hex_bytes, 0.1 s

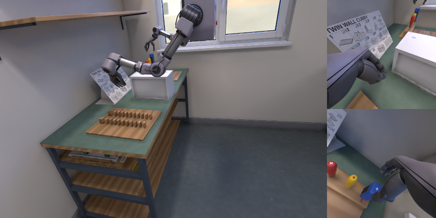R -181 339 2018, -4 100 1, -97 -4 22, 64, tips 15 8 125, 24 86 126, 5 86 125, -14 87 122, -36 85 110. L -345 436 1285, 45 87 21, 56 -9 -83, 0, tips 15 -41 124, 21 -51 126, 5 -50 125, -11 -51 122, -29 -52 110. Base. Camera 1417, -5 47 88, 99 11 0

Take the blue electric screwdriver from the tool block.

7F47FF81F81780A7F3560800800800800800800800800800800800800800800800800800800800800800FFF800800800800800800800800800800800800800800800800800800
